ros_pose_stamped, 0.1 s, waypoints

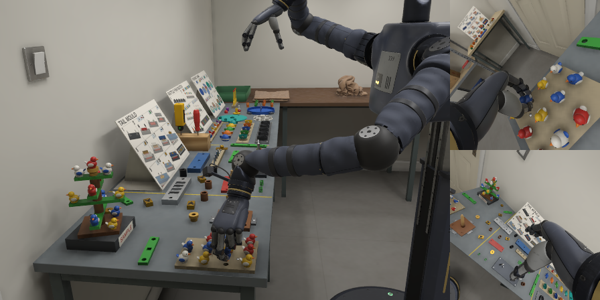R 459 -196 1300, 0 0 -100, 100 0 0, 96, tips 15 -12 123, 21 106 124, 4 106 125, -13 107 122, -28 104 102. L 629 312 844, 0 0 -100, -49 -87 0, 15, tips 15 -31 124, 24 -59 125, 6 -61 126, -9 -41 58, -21 -40 53. Base. Camera 651 1128 1374, -4 -95 -31, -100 5 -3
right_pose: {position: {x: 0.4588, y: -0.1958, z: 1.3005}, orientation: {x: -0.707, y: -0.707, z: 0.000, w: 0.000}}
right_gripper: {position: 0.0960}
right_thumb: {thumb_x: 0.0149, thumb_y: -0.0120, thumb_z: 0.1231}
right_index: {index_x: 0.0211, index_y: 0.1056, index_z: 0.1242}
right_middle: {middle_x: 0.0039, middle_y: 0.1063, middle_z: 0.1253}
right_ring: {ring_x: -0.0125, ring_y: 0.1067, ring_z: 0.1216}
right_little: {little_x: -0.0281, little_y: 0.1044, little_z: 0.1022}
left_pose: {position: {x: 0.6293, y: 0.3124, z: 0.8438}, orientation: {x: 0.967, y: -0.253, z: -0.001, w: 0.001}}
left_gripper: {position: 0.0145}
left_thumb: {thumb_x: 0.0152, thumb_y: -0.0306, thumb_z: 0.1242}
left_index: {index_x: 0.0242, index_y: -0.0593, index_z: 0.1254}
left_middle: {middle_x: 0.0060, middle_y: -0.0609, middle_z: 0.1256}
left_ring: {ring_x: -0.0095, ring_y: -0.0408, ring_z: 0.0578}
left_little: {little_x: -0.0213, little_y: -0.0404, little_z: 0.0526}
base: {forward: 0.0000, left: 0.0000, turn_left: 0.000}

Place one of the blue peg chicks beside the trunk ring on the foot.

right_pose: {position: {x: 0.4583, y: -0.1957, z: 1.3007}, orientation: {x: -0.707, y: -0.707, z: 0.000, w: 0.000}}
left_pose: {position: {x: 0.6094, y: 0.2944, z: 0.8950}, orientation: {x: 0.967, y: -0.256, z: 0.000, w: -0.002}}
left_gripper: {position: 0.0003}
left_thumb: {thumb_x: 0.0162, thumb_y: -0.0426, thumb_z: 0.1212}
left_index: {index_x: 0.0232, index_y: -0.0533, index_z: 0.1234}
left_middle: {middle_x: 0.0062, middle_y: -0.0560, middle_z: 0.1236}
left_ring: {ring_x: -0.0100, ring_y: -0.0416, ring_z: 0.0566}
left_little: {little_x: -0.0212, little_y: -0.0409, little_z: 0.0515}
